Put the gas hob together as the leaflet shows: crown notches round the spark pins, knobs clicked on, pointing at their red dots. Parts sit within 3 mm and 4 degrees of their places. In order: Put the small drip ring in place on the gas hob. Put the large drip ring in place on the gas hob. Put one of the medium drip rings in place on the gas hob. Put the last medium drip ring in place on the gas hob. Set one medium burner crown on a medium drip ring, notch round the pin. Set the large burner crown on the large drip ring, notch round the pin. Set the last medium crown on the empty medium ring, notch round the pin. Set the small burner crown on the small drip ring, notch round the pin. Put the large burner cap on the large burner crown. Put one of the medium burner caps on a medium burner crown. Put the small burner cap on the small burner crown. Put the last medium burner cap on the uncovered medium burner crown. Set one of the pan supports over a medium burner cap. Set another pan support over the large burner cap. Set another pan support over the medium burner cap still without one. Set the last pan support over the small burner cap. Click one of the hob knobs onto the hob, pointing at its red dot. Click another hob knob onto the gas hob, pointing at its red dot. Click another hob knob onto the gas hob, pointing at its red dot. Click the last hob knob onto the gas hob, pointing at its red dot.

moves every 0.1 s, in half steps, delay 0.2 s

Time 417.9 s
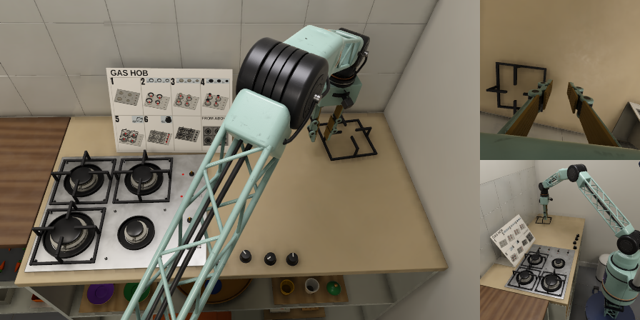C551 R582720458499600499402498483042e522591365

R612516534
R595522530
R564524523
R535524514
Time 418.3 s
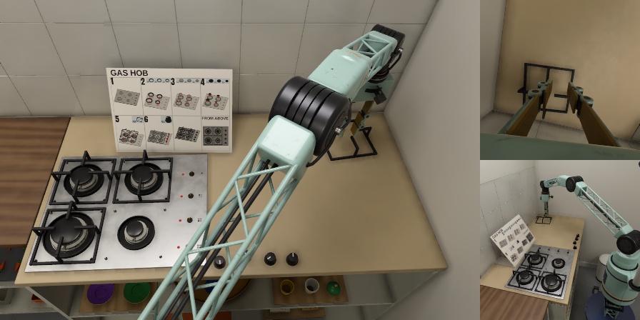C551 R606721465498600499402498482042e538614371

R514512509
R503506505
hold
hold
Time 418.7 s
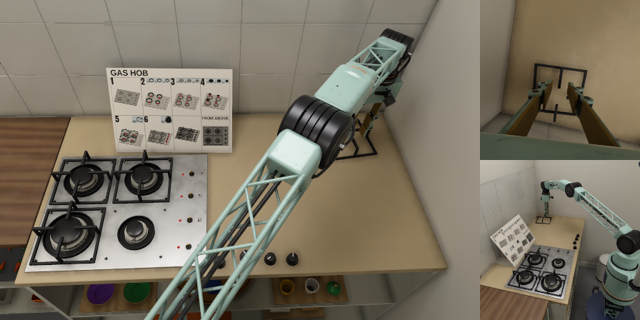C551 R613725467499600499402499482042e544628374

R500508500
R500520500
R500532500
R499538502
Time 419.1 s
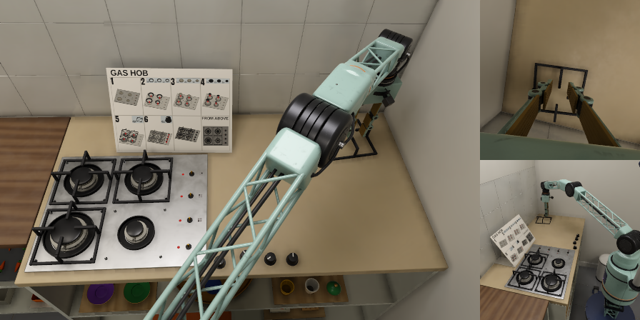C551 R613726467500600500402500482042e543627374

R499534502
R502524501501498498460
R500512500501498498460
R500504500500500500460
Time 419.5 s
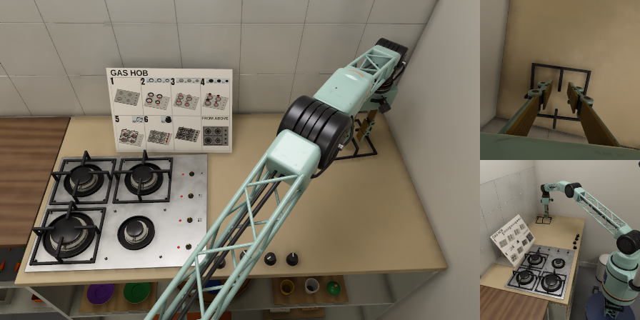C551 R613733468500600500402500482042e543629375

hold
R500500500500500500469
R500500500
hold
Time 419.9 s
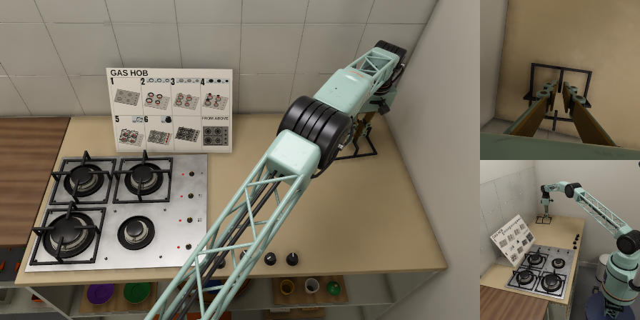C551 R613735468500600500402500481009e543629375

hold
hold
R500486500
R498470499
R488440495
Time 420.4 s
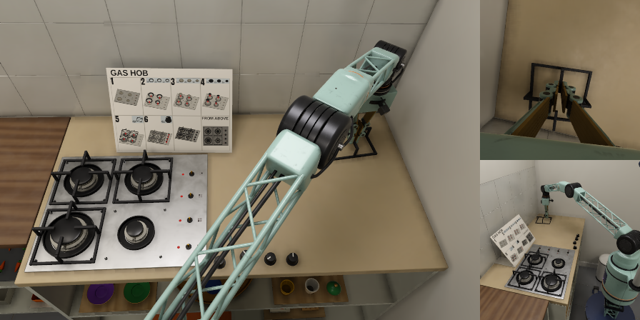C551 R613735467500600500402500481007e543629375

R476416488
R455416476
R439434464
R424452457502502501500
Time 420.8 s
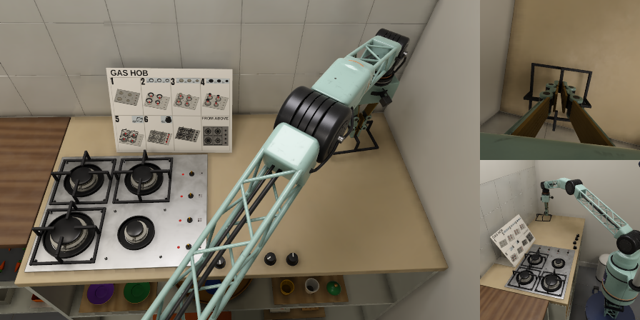C551 R610722466501600500402501481007e541622373

R412460450
R401470443
R391480440497502503500
R387488439
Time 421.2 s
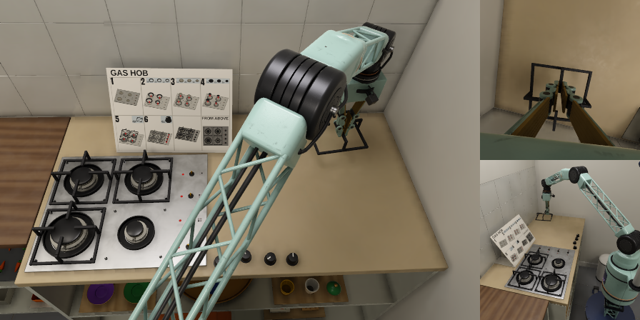C551 R593714456502600502402502482007e530595364

R385494435496502505500
R385496435498502506500
R386494436498502506500
R385494438496504505500
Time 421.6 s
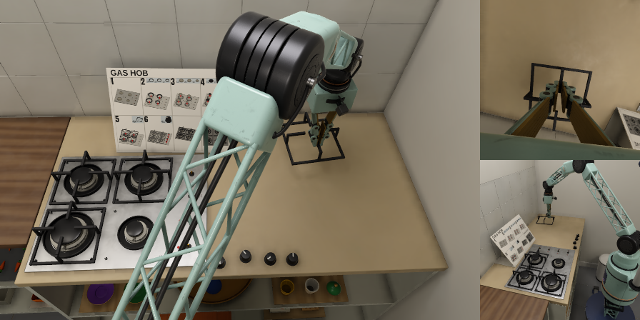C551 R569712443503600502401503484007e515573354

R385496438
R385498438496502505500
R386496436498502506500
R385496438498502506500
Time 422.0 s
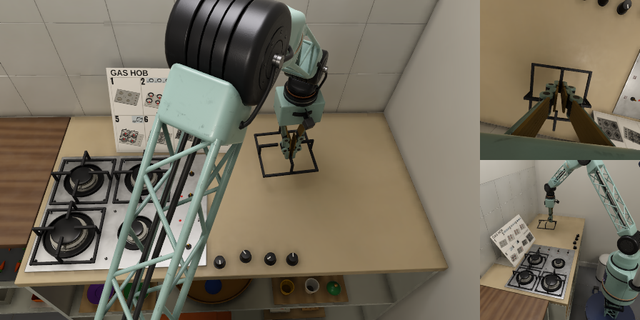C551 R545712429503600501401503486007e501559345

R385496438498502506500
R385496438496504505500
R384496437
R385496438498502506500
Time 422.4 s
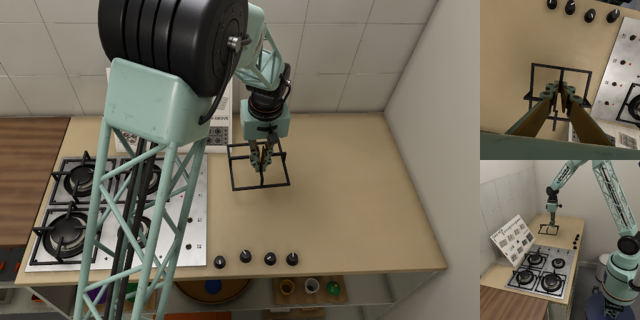C551 R521712415502600502401502488007e488548336

R387496439498502506500
R385496438
R385498438497504503500
R385498438
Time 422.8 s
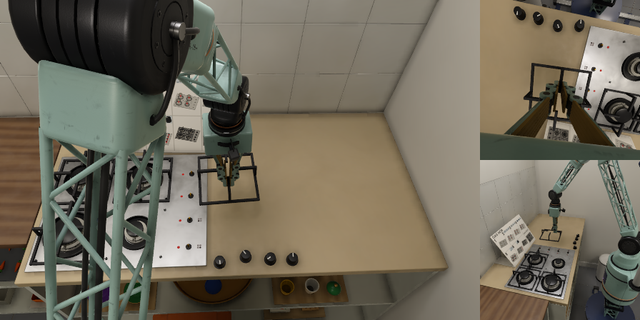C551 R497712402502600501400502490007e474540326

R385496438498502506500
R385496441498502506500
R384498439
R384498439498502506500
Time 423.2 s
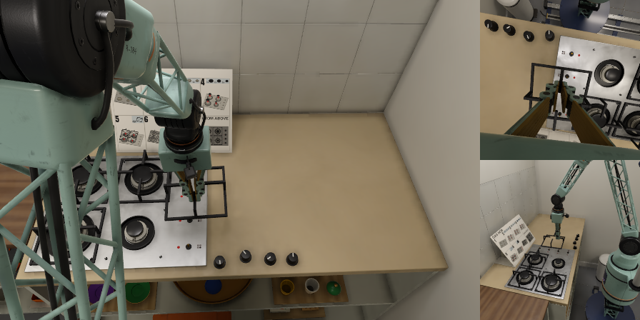C551 R472712388502600501400502492007e462534317

R385498438498502506500
R387498442
R396510447498502506500
R411524454
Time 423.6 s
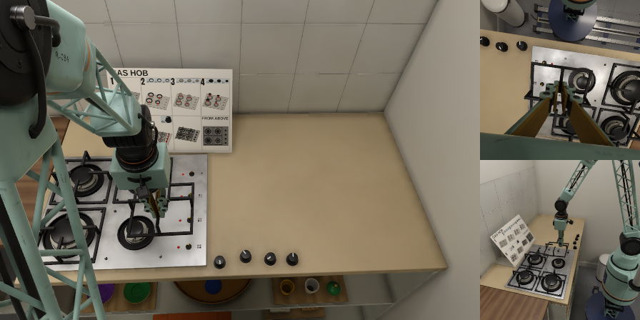C551 R448712374503600501400503494007e450530308

R436550467
R460566482
R481558495
R494536501
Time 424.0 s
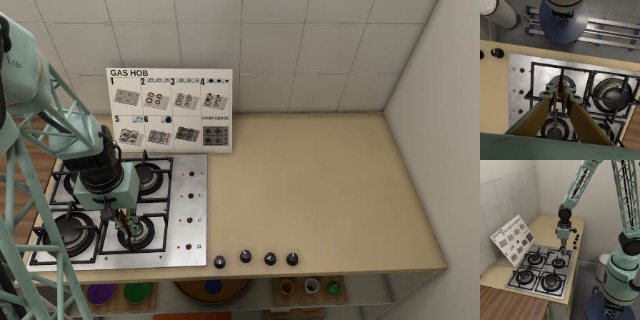C551 R432720365502600501400502495007e441531308

R500514503
hold
hold
R499498502503500500500
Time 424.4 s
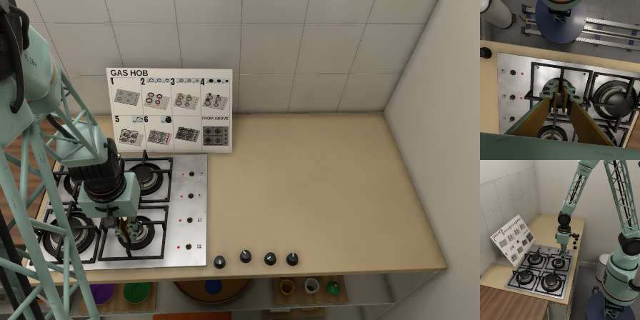C551 R431727365500600499400500495007e439535318

hold
hold
R500498500510500501500
R501498498518500500500
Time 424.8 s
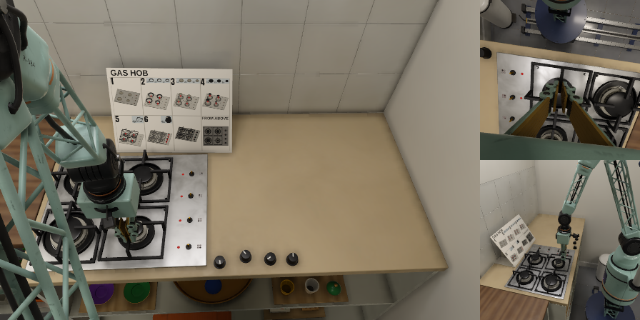C551 R430727364500600500400500495007e439535318

R500502497516500500500
R498510499
R500518503
R502518501
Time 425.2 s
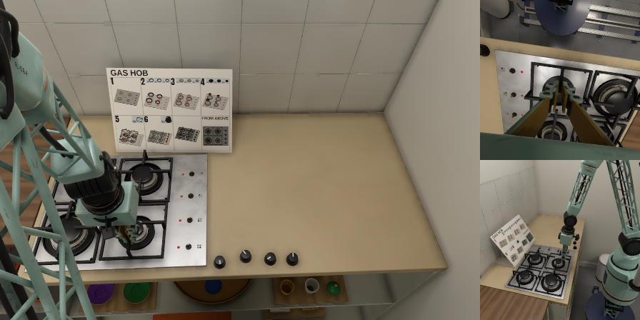C551 R430728364500600510400500495007e439534315

R501514498
R501512498
R500504500
hold
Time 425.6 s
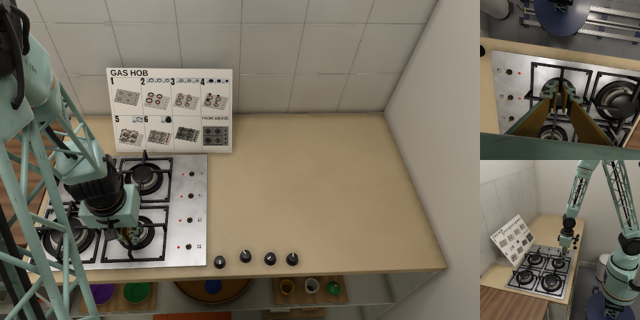C551 R431733364500600508400500495007e438536321

hold
R500504500500500500516
hold
R500502500
hold
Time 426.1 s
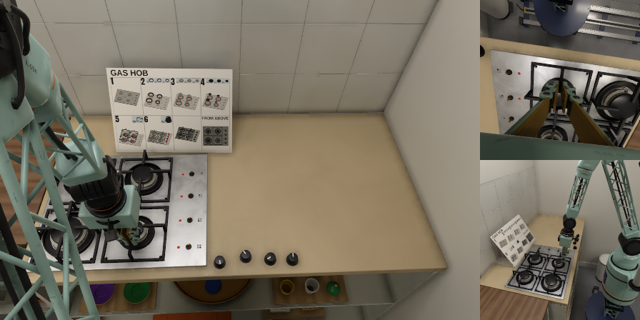C551 R431733364500600509400500495007e438536321

hold
R500496500
R500488500490500499500
R501476498483500499531
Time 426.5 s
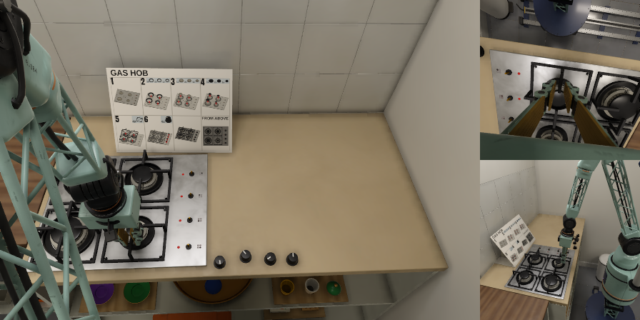C551 R431733364500600508400500495023e438536321

R506470499486500501500
R517468496494498501500
R546474492500492500500
R576482488500480500500
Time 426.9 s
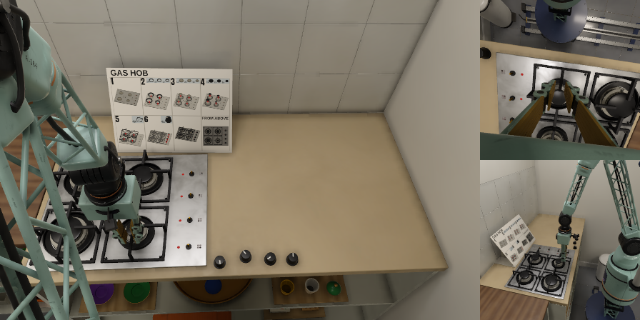C551 R431728364500600500400500495032e439535319

R598490483500466500500
R605496481500452497500
R605498481500446497500
R605498481499444494500
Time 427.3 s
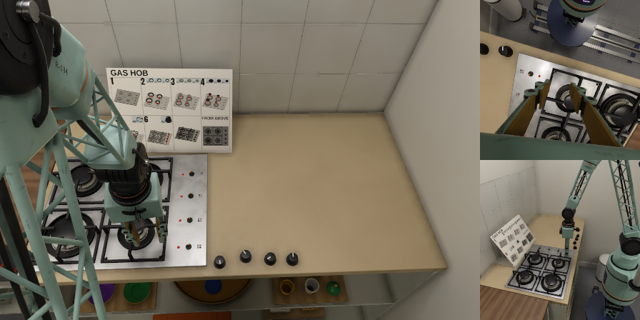C551 R448724361498600500403498477054e448532313

R608500480499446494500
R606504479499446494500
R609510479498444493500
R602520481499450492500
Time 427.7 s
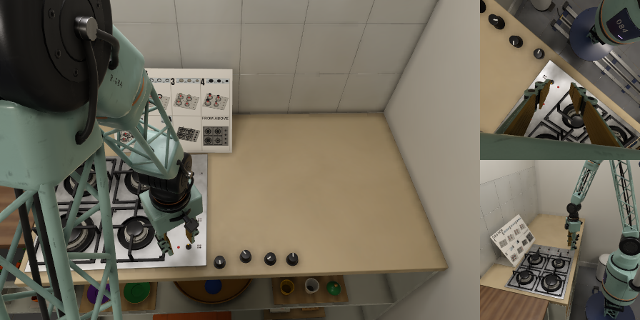C551 R470724358497600501420498440054e461531310

R596530481499464492500
R575536485498478493500
R543536492
R517526496
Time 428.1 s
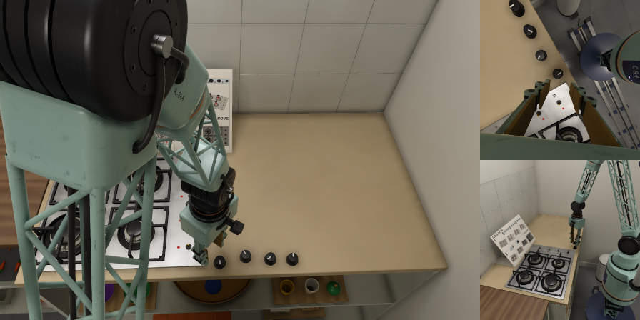C551 R490729354498600501443499418054e475534312

R504512498499500494500
hold
hold
hold
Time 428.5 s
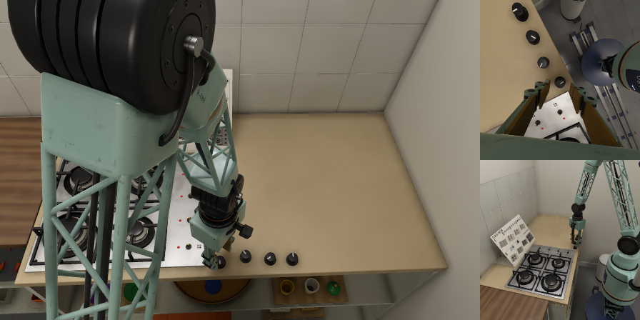C551 R494733353499600500445500417054e480537317

R500510500
R500522500
R500536500
R500540500
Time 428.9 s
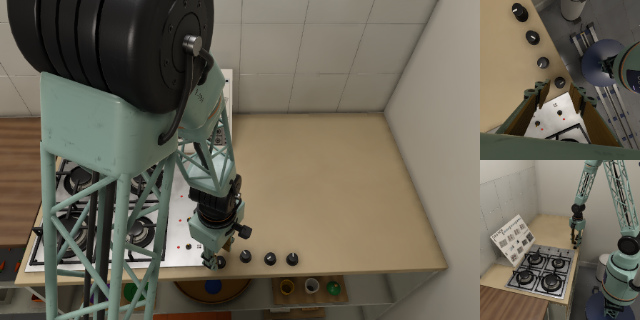C551 R494734353500600500445500417054e479537318

R502536501
R502528501500500500465
R498514499
R499506502
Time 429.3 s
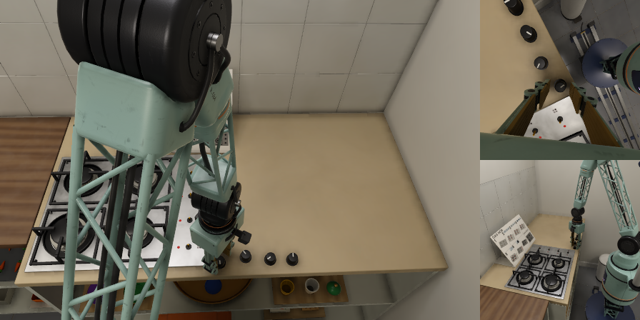C551 R494742353500600500445500417054e483542327

R500500500
hold
hold
hold
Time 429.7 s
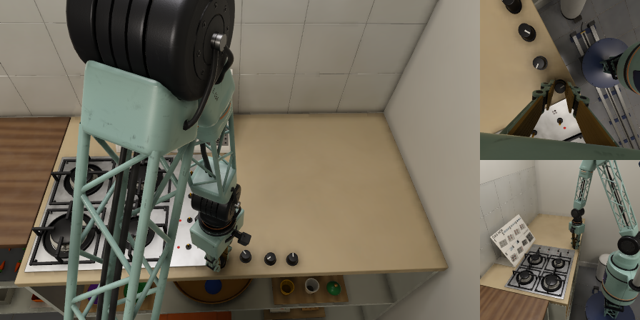C551 R494743353500600500445500417029e484544329

hold
R500488500
R499474504
R493456520500504500500
R484450544500514500500
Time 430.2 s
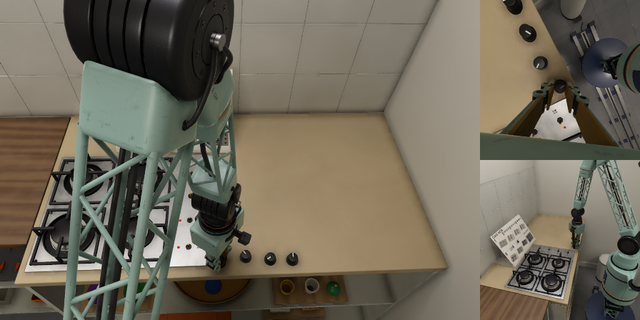C551 R494742353500600500445500417028e484543328

R475454570500536500500
R470468592500554500500
R468482601502564501500
R466490597503570503500
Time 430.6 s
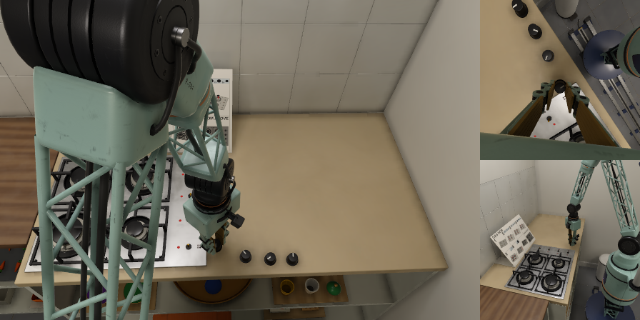C551 R491732364501600500430501428028e476538322

R466496594506572502500
R467498595506570502500
R469500596503572503500
R469502596503572503500
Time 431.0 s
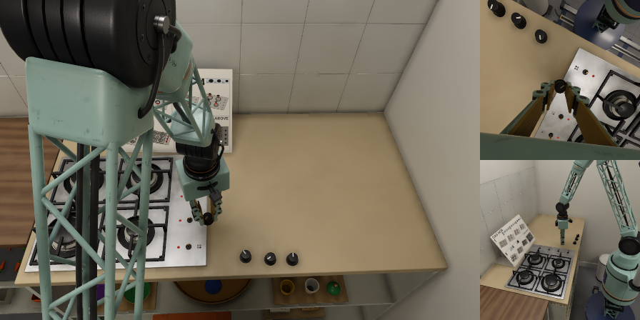C551 R484730384501600499404501471028e470541329

R468502598504574501500
R465504598504574501500
R465506601504574501500
R465510604504568501500
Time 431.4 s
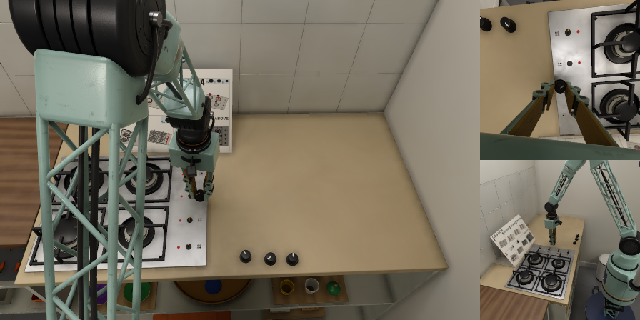C551 R477730405501600498403501525028e466547339

R468512598504552501500
R471518588504532501500
R480522561504516501500
R489520535
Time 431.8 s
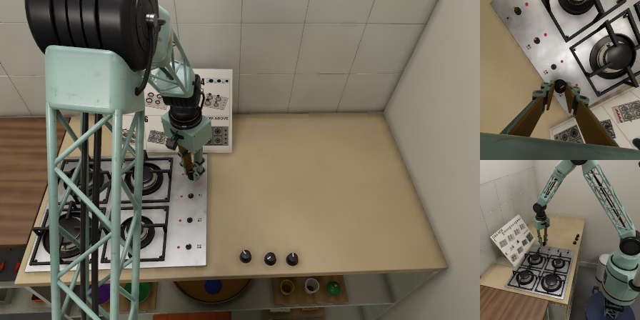C551 R470731425501600498423502564028e462554351

R496512515
hold
hold
R501500498
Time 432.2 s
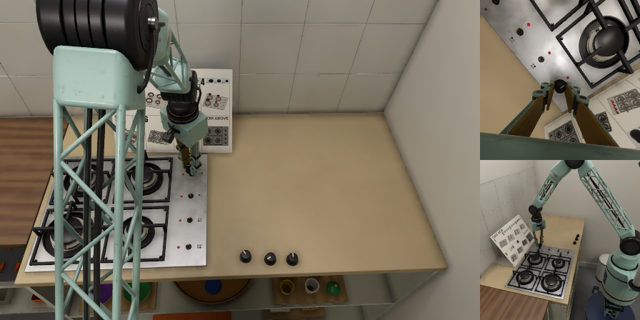C551 R467735432500600500426501567028e460559357

hold
R500506500
R500512500
R500518500
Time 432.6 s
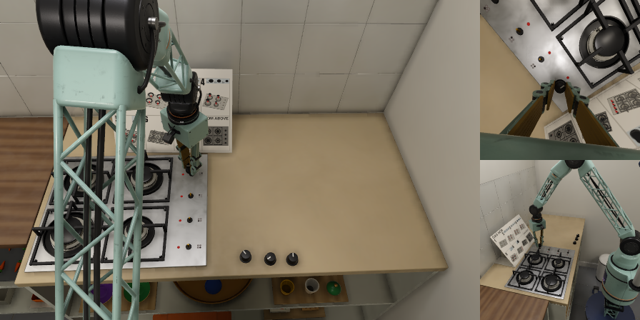C551 R467735432500600500426500567028e461559357

R500520500
R500522500
R500522500
R500518500
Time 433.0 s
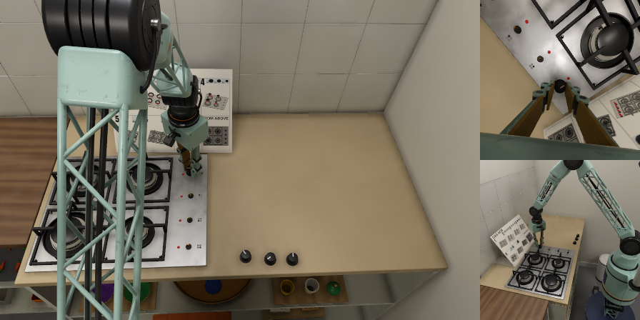C551 R468738432500600500425500567028e461561359

R500518500
R500524500
R500528500
R498528499
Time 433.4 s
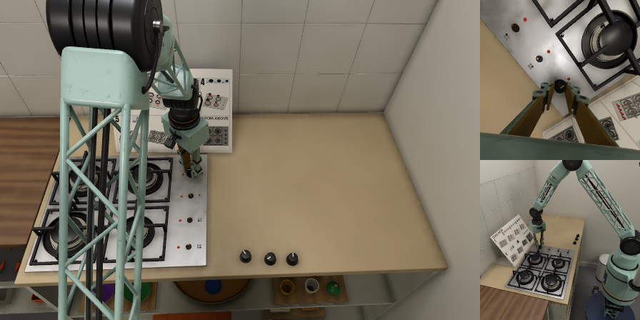C551 R468740432500600500425500567028e461562361

hold
R498518499
R498510499
R498504499
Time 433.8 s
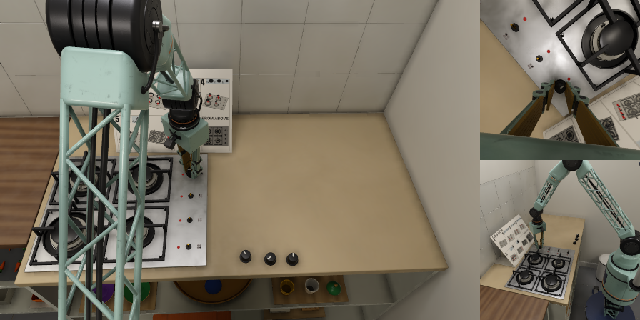C551 R468740432500600500426500567028e461562361

R498498499
hold
hold
R500500500
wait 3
R500500500500500500513
hold
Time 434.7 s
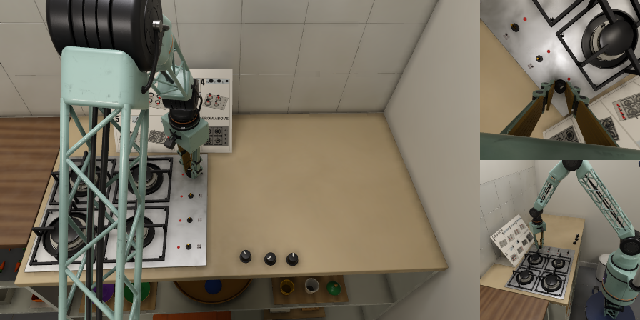C551 R468740432500600500425500567028e461562360

hold
hold
hold
hold
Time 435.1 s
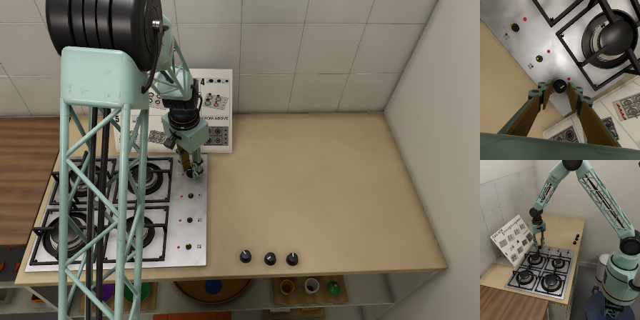C551 R468740432500600500426500567042e461562360

R500494500
R498482499
R498468499500500500512
R500458497
R507458488
R521466465
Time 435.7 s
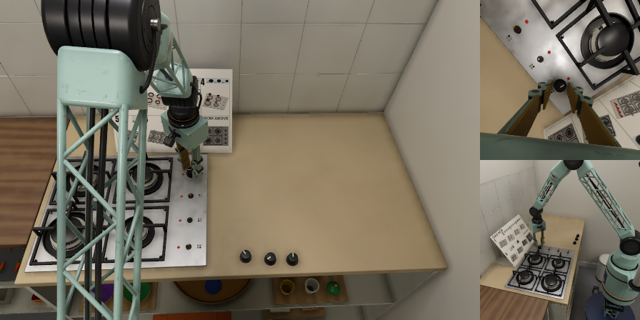C551 R467737432500600500426500567042e461560358

R539476438
R553484414
R562488398
R566494393
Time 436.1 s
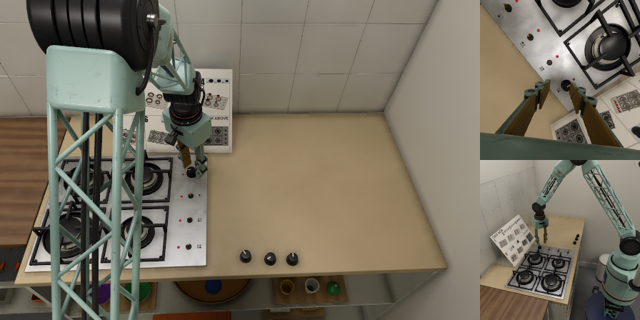C551 R472730425501600501425500567054e463554350

R566498391
R568500390
R568498390
R567500389
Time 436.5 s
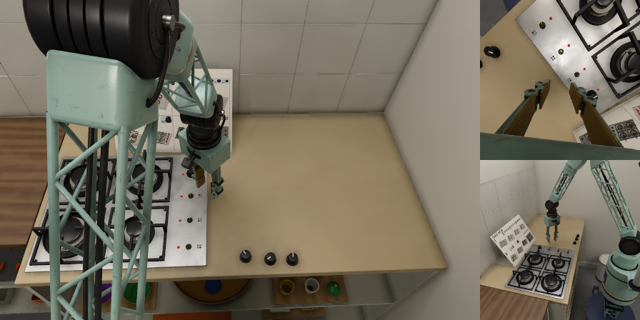C551 R485728403500600502425499567054e471546337

R566502391
R567506392
R564510395
R557514407
